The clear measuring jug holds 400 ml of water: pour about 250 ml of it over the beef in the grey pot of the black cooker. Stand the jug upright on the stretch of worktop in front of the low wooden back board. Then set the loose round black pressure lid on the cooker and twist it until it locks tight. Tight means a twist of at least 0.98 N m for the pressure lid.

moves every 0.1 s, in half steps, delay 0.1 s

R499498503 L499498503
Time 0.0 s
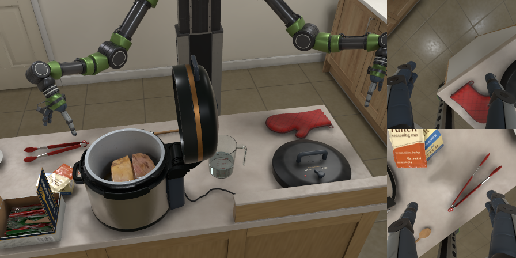C541 R355756547494599489413500550126t500425646i512574647m488574647e404716622 L689757588506600496440500420126t500575645i512426647m488426647e624714648

R507500503
R519500504498498501500
R544504504494494502500
R568506504491490501500
R594508506489486502500
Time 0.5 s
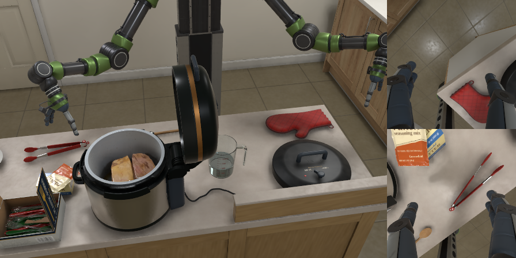C541 R358756547493599488413500549126t500425646i512574647m488574647e406719623 L689756588506600496440500420126t500575645i512426647m488426647e624714648

R611508506486484505500
R624510507486484505500
R629510508486482505500
R631508510486482505500
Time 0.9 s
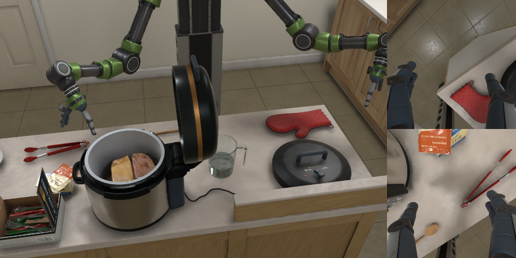C541 R377758547492598480409501541126t500425646i512574647m488574647e418729629 L689756588506600496440500420126t500575645i512426647m488426647e624714648

R629506508486482505500
R629506508485484503500
R628504507485484503500
R628504507483484504500
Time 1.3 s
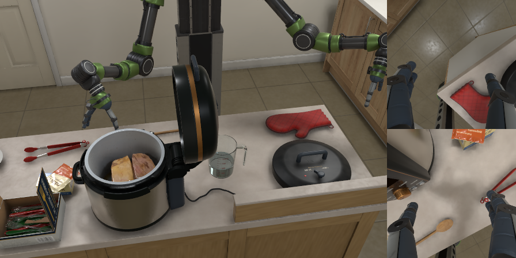C541 R400759548491595470405501531126t500425646i512574647m488574647e432738637 L690756588506600496440500420126t500575645i512426647m488426647e624714648

R628502507482484502500
R628500507482484502500
R627498505481484501500
R627498505481486501500
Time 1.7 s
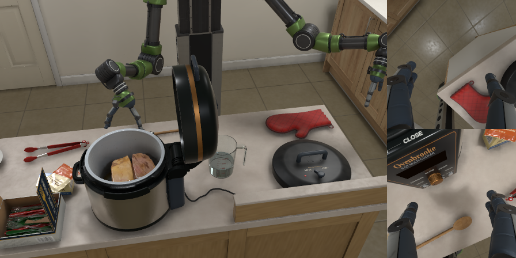C541 R423760549492591460402501522126t500425646i512574647m488574647e443743647 L690757588506600496440500420126t500575645i512426647m488426647e624714648

R627496505480486499500
R627494505480486499500
R626492503478486500500
R626492503477486499500
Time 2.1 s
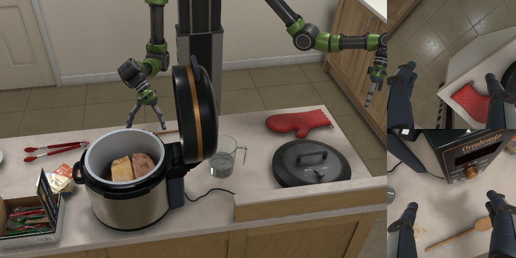C541 R446759549495586449401502513126t500425646i512574647m488574647e450745657 L690757588505600496440500420126t500575645i512426647m488426647e624714647

R626492503477486499500
R626492503476486497500
R626492503476486497500
R628494502475486495500
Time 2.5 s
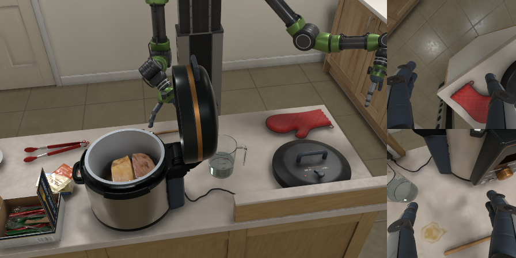C541 R469758549499579438400503505126t500425646i512574647m488574647e453746665 L690757588505600496440500420126t500575645i512426647m488426647e624714647

R626498500473488496500
R625502494472488498500
R624506490471490500500
R615510484472490502500
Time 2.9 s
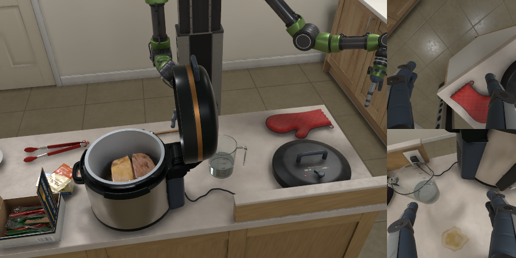C541 R492757548505568427400504497126t500425646i512574647m488574647e453746669 L690757588505600496440500420126t500575645i512426647m488426647e623714647

R603514480475492503500
R581514481480494502500
R557510485485496503500
R533506492489498502500
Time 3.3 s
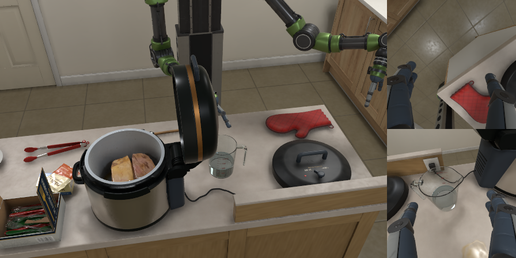C541 R511759544507556418400501492126t500425646i512574647m488574647e455746666 L690757588505600496440500420126t500575645i512426647m488426647e623714647

hold
R502500499
hold
hold
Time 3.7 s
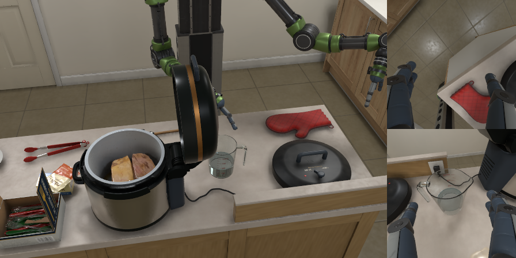C541 R515760543507553415400500491126t500425646i512574647m488574647e455746665 L690757588505600496440500420126t500575645i512426647m488426647e623714648

hold
hold
hold
R495498503
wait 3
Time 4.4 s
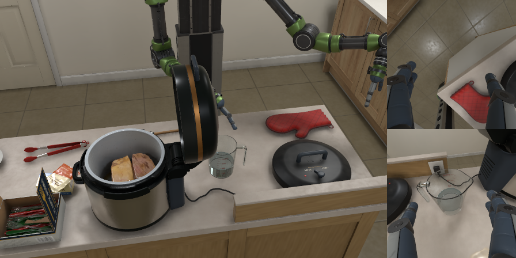C541 R515760543507553415400500491126t500425646i512574647m488574647e455746665 L690757588505600496440500420126t500575645i512426647m488426647e623714647

R499504498
R501512494
R504526488
R506538481
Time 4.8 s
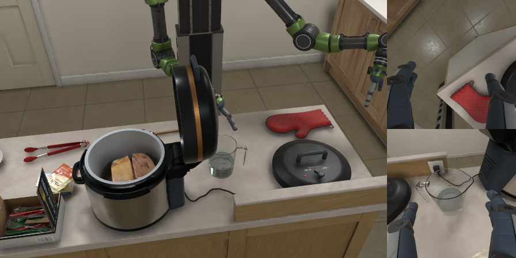C541 R515761542507553415400500491126t500425646i512574647m488574647e456746665 L690757588505600496440500420126t500575645i512426647m488426647e623714647

R510546472500502500500
R511552466
R508550463
R506544459
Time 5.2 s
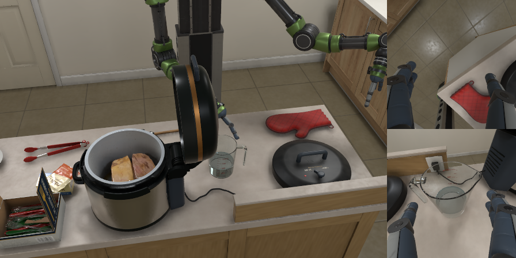C541 R517769537507553415400500492126t500425646i512574647m488574647e457745661 L690757588505600496440500420126t500575645i512426647m488426647e623714647

R502536457
R502530457
R502524460
R502520464
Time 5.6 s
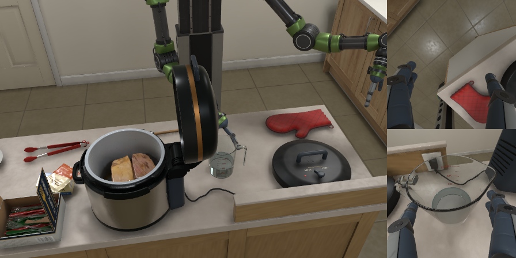C541 R518776529507553415400500492126t500425646i512574647m488574647e460744654 L690757588505600496440500420126t500575645i512426647m488426647e623714648

R501514473
R499510481
hold
hold
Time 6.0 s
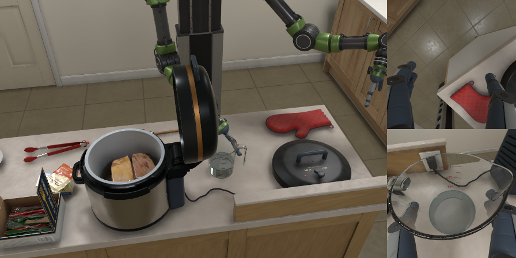C541 R519779524507553415400499492126t500425646i512574647m488574647e462743649 L690757588505600496440500420126t500575645i512426647m488426647e623714648

hold
Rt500504500i500496500m500496500
Rt500505500i500495500m500495500
Ri500495500
Rt500504500i500502500m500496500
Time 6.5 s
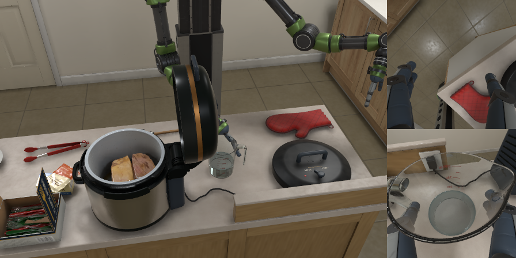C541 R519779524507553415400500492125t500428646i512571647m488570647e462743649 L690757588505600496440500420126t500575645i512426647m488426647e623714648

Rt500504500m500496500
Rt500504500m500496500
Rt500504500m500496500
Rt500504500m500501500
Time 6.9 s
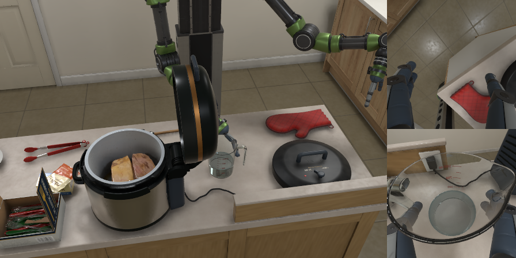C541 R519779524507553415400500492120t500433646i512574646m488566647e462743649 L690757588505600496440500420126t500575645i512426647m488426647e623714648

Rt500506501i500493502m500495501
Rt500520503i500481505m500483503
Rt500534502i500470506m500470503
Rt500538501i500469506m500467503
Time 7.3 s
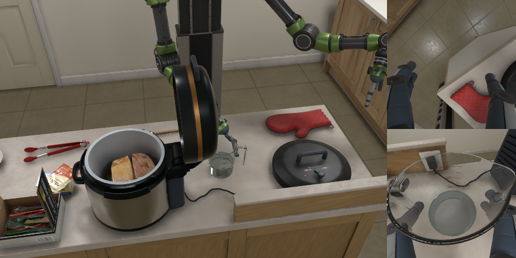C541 R519779524507553415400499492114t500437646i512571647m488565647e462743649 L690757588505600496440500420126t500575645i512426647m488426647e623714648

Rt500539499i500470504m500466501
Rm500466501
hold
hold
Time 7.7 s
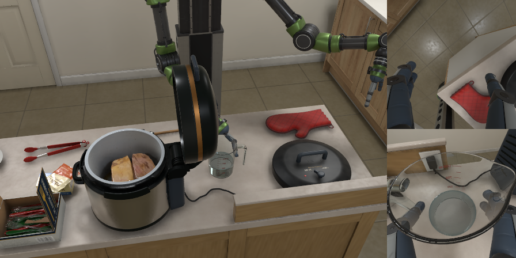C541 R519779524507553415400500492111t500439646i512569647m488564647e462743649 L690757588505600496440500420126t500575645i512426647m488426647e623714648

hold
hold
hold
hold
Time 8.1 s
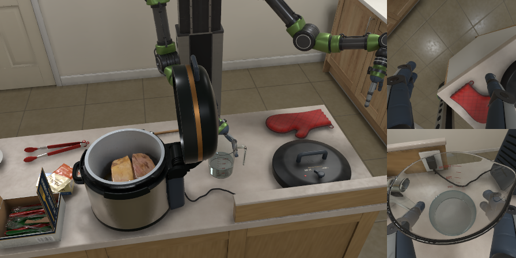C541 R519779524507553415400500492110t500439646i512568647m488565647e462743649 L690757588505600496440500420126t500575645i512426647m488426647e623714648

R498496504
hold
hold
hold
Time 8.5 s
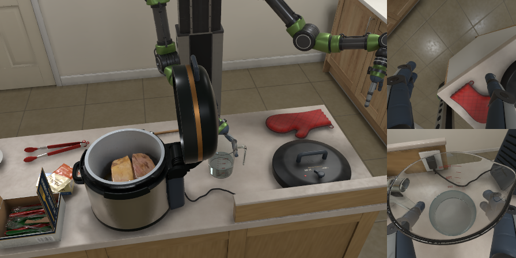C541 R519779524507553415400500492110t500439646i512568647m488565647e462743649 L690757588505600496440500420126t500575645i512426647m488426647e623714648

R498492504
R498486504
R499474503
R498464501
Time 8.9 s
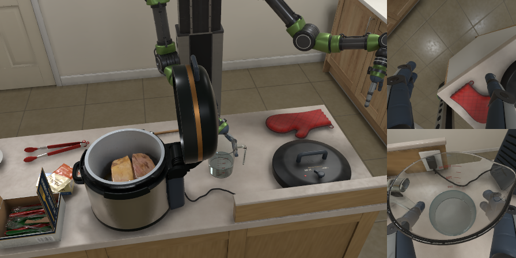C541 R519779524507553416400499492111t500439646i512568647m488565647e462743649 L690757587505600496440500420126t500575645i512426647m488426647e623715648

R497462502
R497460502500502500500
R498466504
R498472504
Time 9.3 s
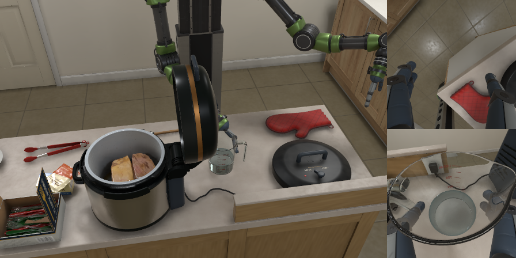C541 R519773524506553415400499492110t500439646i512568647m488565647e462743649 L690757588505600496440500420126t500575645i512426647m488426647e623715648

R498484504499500498500
hold
hold
hold
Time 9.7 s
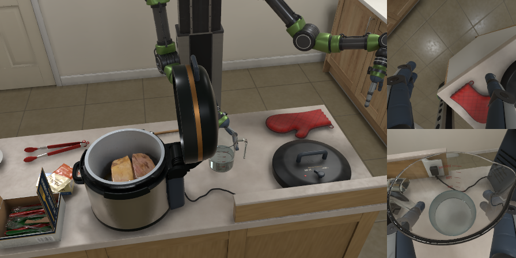C541 R519770524506553415400500493110t500439646i512568647m488565647e462743649 L690757587505600496440500420126t500575645i512426647m488426647e623715648

hold
R490492507
R482488512
R470480520
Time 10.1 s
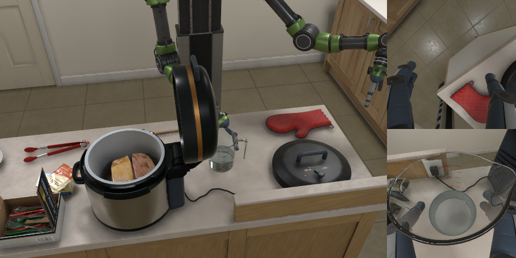C541 R519770524506553415400500493110t500439646i512568647m488565647e462743650 L690757587505600496440500420126t500575645i512426647m488426647e623715648

R459476528500502500500
R443466537500504500500
R428462544500506500500
R415454549500506500500
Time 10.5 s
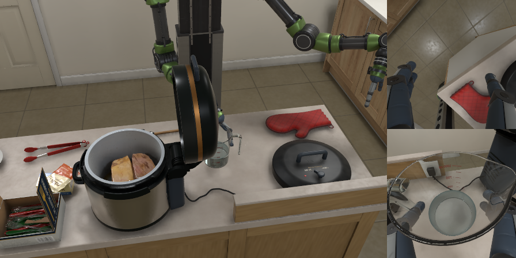C541 R512767528506553416400500493110t500439646i512568647m488565647e459745655 L690757587505600496440500420126t500575645i512426647m488426647e623715648

R408450553500506500500
R403446552500506500500i500473504m500465501
R400442552500506500500
R399438547499506498500
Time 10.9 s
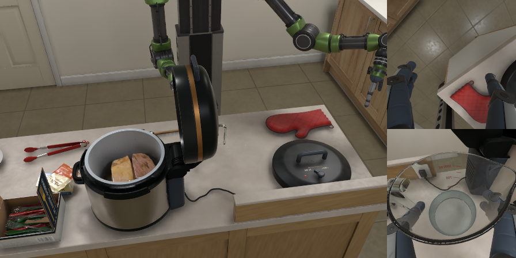C541 R497759537503553416400500497110t500439646i512568647m488565647e454746665 L690757588505600496440500420126t500575645i512426647m488426647e623714648

R402434545499506498500
R405430541500506500500
R405424538
R407420535500504500500
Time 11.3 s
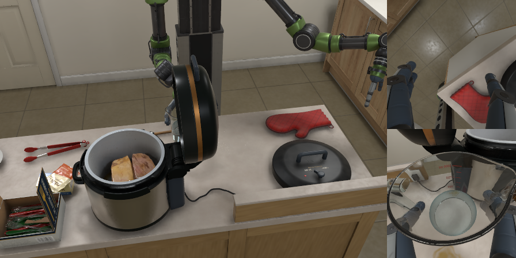C541 R480748545501553415400501500110t500439646i512568647m488565647e453746674 L690757588505600496440500420126t500575645i512426647m488426647e624714648

R407418530500506500500
R409416523500508500500
R409414516498508501500
R411414505499510498500
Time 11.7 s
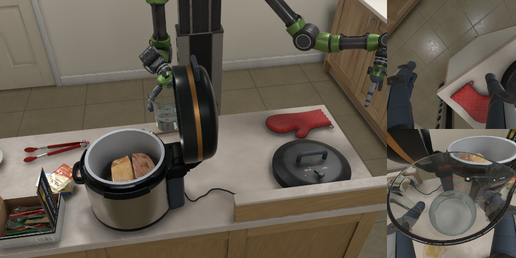C541 R464735550498554416400501503110t500439646i512569647m488565647e454746673 L690757588505600496440500420126t500575645i512426647m488426647e624714647

R415414493498514497500
R421416474497518492500
R428420459495520489500
R440428441494520485500
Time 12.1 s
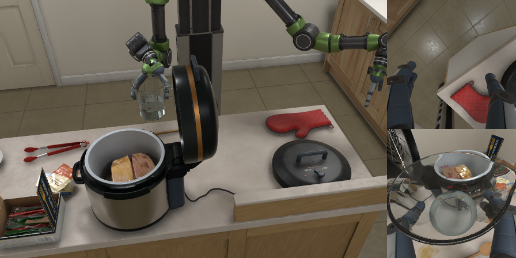C541 R450720549493553415401503510110t500439646i512569647m488565647e452746663 L690757588505600496440500420126t500575645i512426647m488426647e624714647

R452434426491520480500
R466442412489518476500
R476450402488518472500
R491460395486514469500
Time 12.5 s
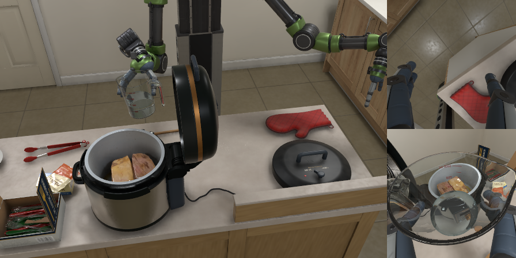C541 R440709536489550414403514521110t500439646i512569647m488565647e447743647 L690757587505600496440500420126t500575645i512426647m488426647e624714647

R501470388486512469500
R510480387486510469500
R516488385487510470500
R520498384487508470500m500463502
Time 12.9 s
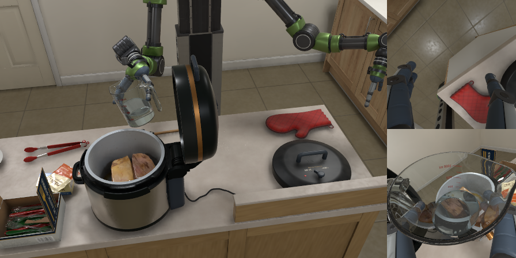C541 R440703516491546412410534527110t500439646i512569647m488565647e445739635 L690757587506600496440500420126t500575645i512426647m488426647e624714648

R521504386488508472500
R521508393489508474500
R519510404490508475500
R518510420492506478500
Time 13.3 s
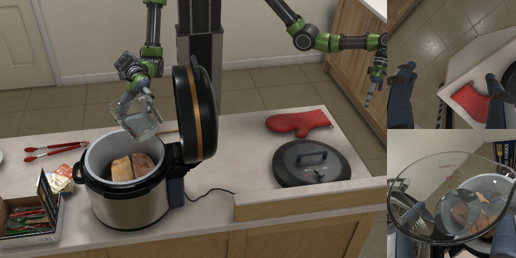C541 R444704495494542409419550529110t500439646i512569647m488565647e445734624 L690757587506600496440500420126t500575645i512426647m488426647e624714648

R515510437495506482500
R511506456497504488500
R507504471497504492500
R504498485497502495500
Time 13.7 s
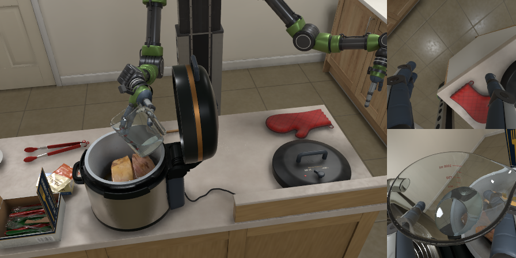C541 R447706482495540408426560530110t500439646i512569647m488565647e446730617 L690757587506600496440500420126t500575645i512426647m488426647e624714648

hold
hold
hold
R499498503498500497500
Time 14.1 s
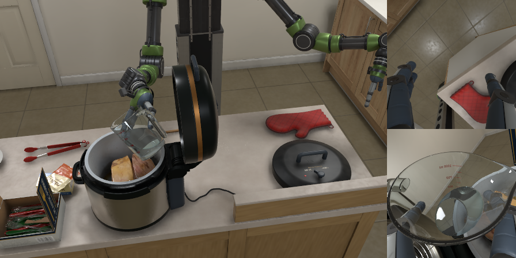C541 R447706480495539408427562530110t500439646i512569647m488565647e447729616 L690757588505600496440500420126t500575645i512426647m488426647e624715648

R501500502497498492500
R502502499494498485500
R503504498490498478500
R507506495487498475500
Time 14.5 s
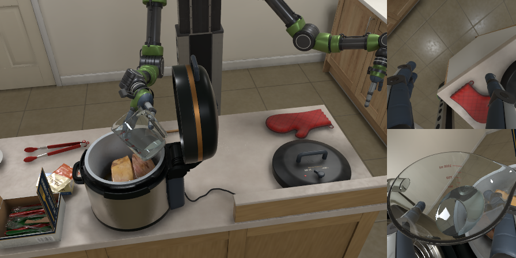C541 R448707479497538407430565529110t500439646i512569646m488565647e447729616 L690757587505600496440500420126t500575645i512426647m488426647e624714648

R509508496487498470500
R508506497487500470500
R507506500487500475500
R506504501488500479500
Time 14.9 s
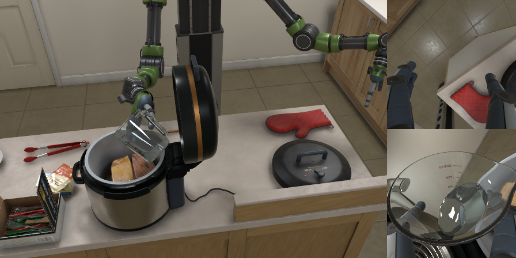C541 R450709478504531405441578523110t500440646i512569646m488565647e447730618 L690757587505600496440500420126t500575645i512426647m488426647e624714648

R504504502490500482500
R499502503491500484500
R499502503491500484500
R498500504493500486500
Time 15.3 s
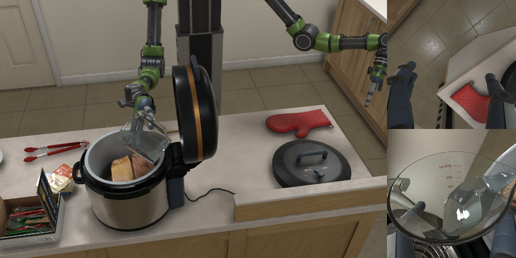C541 R451710477507525403451585518110t500440646i512569646m488565647e447731619 L690757587505600496440500420126t500575645i512426647m488426647e624714648

R496500505493500486500
R493500505494500487500
R492498506494500487500
R492496506494500487500
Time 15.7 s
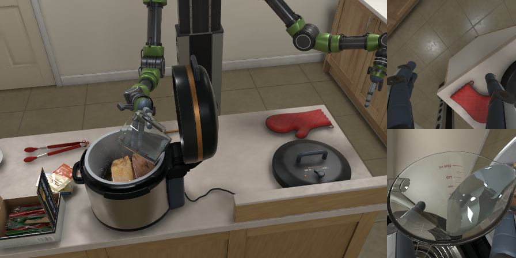C541 R451711477509520402458590514110t500440646i512569646m488565647e448731619 L690757587505600496440500420126t500575645i512426647m488426647e624714648

R495498506493500486500
R495498506494500487500
R495498506494500487500
R493496505494500492500
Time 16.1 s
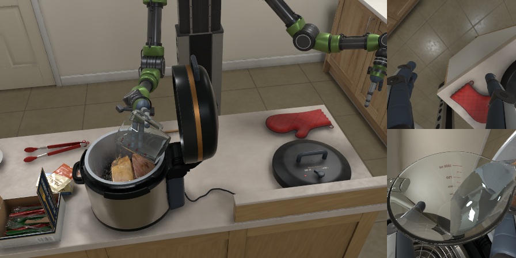C541 R450711478510516402465593511110t500440646i512569646m488565647e448732620 L690757588505600496440500420126t500575645i512426647m488426647e624714648

R495498503495500493500
hold
hold
R498496504499500498500
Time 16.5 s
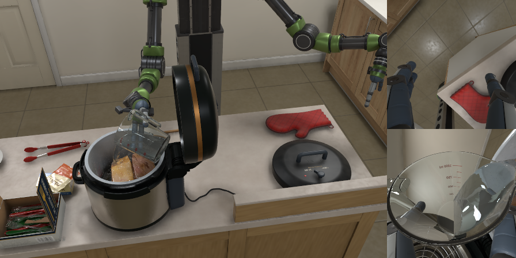C541 R450711478511513401469595509110t500440646i512569646m488565647e448732620 L690757588505600496440500420126t500575645i512426647m488426647e624714648

hold
hold
hold
hold
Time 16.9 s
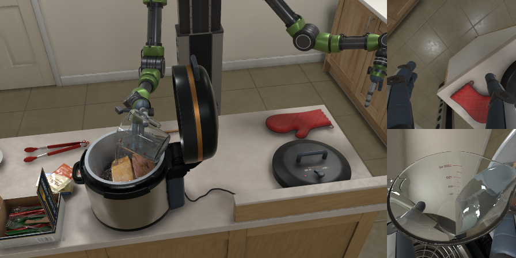C541 R450711478511512401469595508110t500440646i512569646m488565647e448732620 L690757588505600496440500420126t500575645i512426647m488426647e624714648

hold
hold
hold
hold
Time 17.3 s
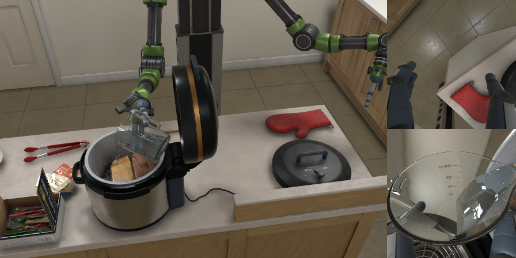C541 R450711478511512401469595508110t500440646i512569646m488565647e448732620 L690757588505600496440500420126t500575645i512426647m488426647e624714648

hold
Ri500473505m500462501
hold
R498496504502500503500
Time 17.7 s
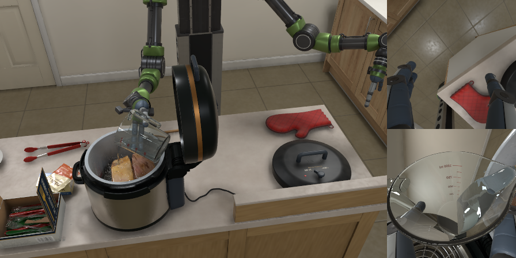C541 R450711478511512401469595508110t500440646i512569646m488565647e448732620 L690757588505600496440500420126t500575645i512426647m488426647e624714648

R499496503505500507500
R503494501506500513500
R504492499508500519500
R503488501513500525500
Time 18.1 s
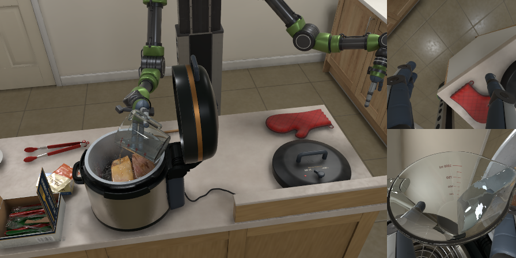C541 R450711478510515402466593511110t500440646i512569646m488565647e448732620 L690757588505600496440500420126t500575645i512426647m488426647e624714648

R501488502515500529500
R496486505517500532500
R492484506515500533500
R487484509514500531500
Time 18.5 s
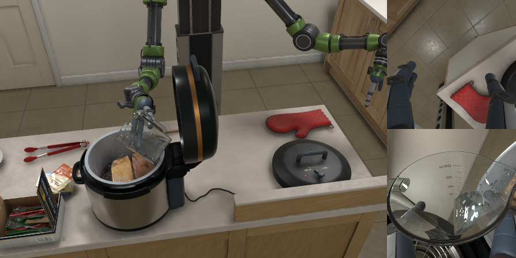C541 R451709477507525403450585518110t500440646i512569646m488565647e447731619 L690757588505600496440500420126t500575645i512426647m488426647e624714648

R486486507514500527500
R487488506512500521500
R490490507507500514500
hold
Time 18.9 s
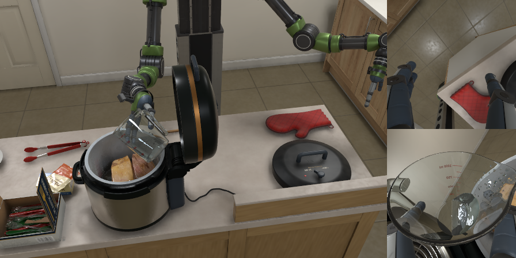C541 R449708478502534406436573525110t500440646i512569646m488565647e447730617 L690757588505600496440500420126t500575645i512426647m488426647e624714648

R496498505502500503500
hold
hold
hold
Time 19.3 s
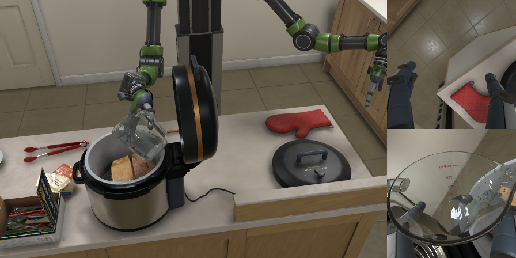C541 R448707479500536407434570527110t500440646i512569646m488565647e446729616 L690757588505600496440500420126t500575645i512426647m488426647e624714648

hold
hold
hold
hold
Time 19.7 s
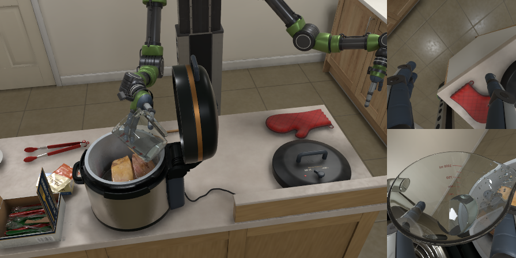C541 R448707479500536407434570527110t500440646i512569646m488565647e446729616 L690757588505600496440500420126t500575645i512426647m488426647e624714648

hold
hold
hold
hold
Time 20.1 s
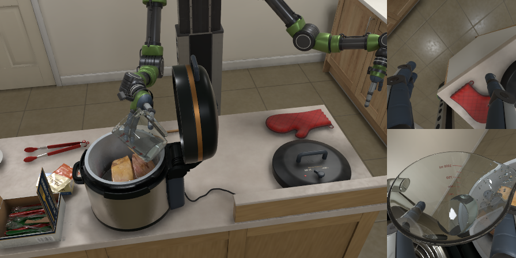C541 R448707479500536407434570527110t500440646i512569646m488565647e446729616 L690757588505600496440500420126t500575645i512426647m488426647e624714648

hold
hold
hold
hold
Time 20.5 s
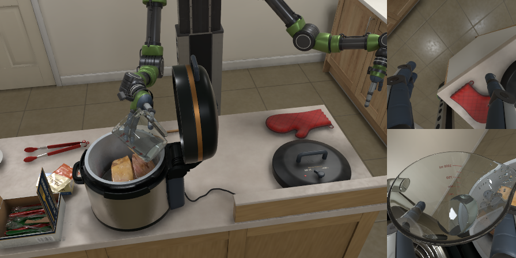C541 R448707479500536407434570527110t500440646i512569646m488565647e446729616 L690757588505600496440500420126t500575645i512426647m488426647e624714648

hold
hold
hold
hold
